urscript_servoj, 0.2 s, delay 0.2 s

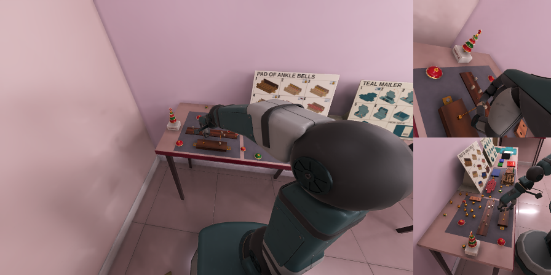R joints -20 3 119 17 0, 527 187 91, 7 2 -100, 94 35 7, 1, tips 18 35 106, 18 57 108, 6 44 67. Torso joints 476. Base. Camera 21 173 579, 70 0 -71, 0 -100 0
servoj([-0.3517, 0.0521, 2.0763, 0.2985, -0.0035])
rq_move(254)
set_thumb([0.018, 0.035, 0.106])
set_index([0.018, 0.057, 0.108])
set_middle([0.006, 0.044, 0.067])
set_torso([0.476])
set_base([0.000, 0.000, 0.0000])

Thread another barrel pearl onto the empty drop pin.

servoj([-0.3519, 0.1417, 2.1507, 0.1349, -0.0032])
rq_move(255)
set_thumb([0.018, 0.037, 0.105])
set_index([0.018, 0.054, 0.107])
